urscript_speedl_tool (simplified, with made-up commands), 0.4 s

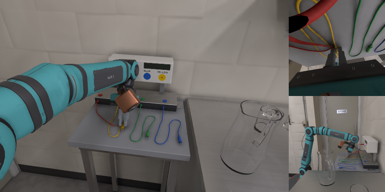R -75 455 561, -5 91 -41, 99 0 -12, 11. Camera 1374, 2 50 87, 100 -3 0

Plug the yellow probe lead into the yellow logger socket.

speedl(in_tool([-0.045, 0.002, -0.041, -0.03, 0.09, -0.07]), a=5)
rq_move(255)
